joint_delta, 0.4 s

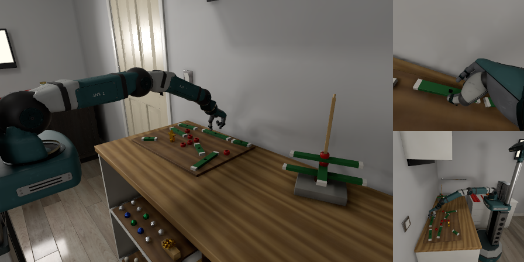R joints -10 79 36 24 30, 854 176 879, 7 32 -95, 97 -23 0, 24, tips 15 19 125, 16 74 126, 7 43 74. Torso joints 678. Base. Camera 26 -726 1322, 57 74 -35, 78 -62 -4

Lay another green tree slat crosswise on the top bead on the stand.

R498549454492510498t500504500i500496500m500500499 B500500500
